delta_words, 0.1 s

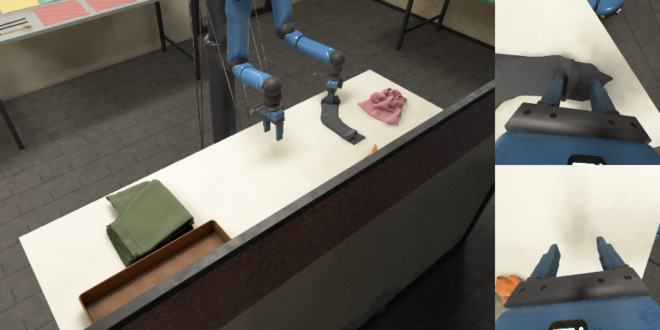R 105 1134 1379, 6 100 -7, -60 9 80, 70. L 414 1228 1762, 0 100 0, 29 0 96, 50. Base. Camera 1246, 0 69 72, 100 0 0

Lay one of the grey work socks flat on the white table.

R right 0 tipaway 0 L up 3 tipaway 0 B500500500
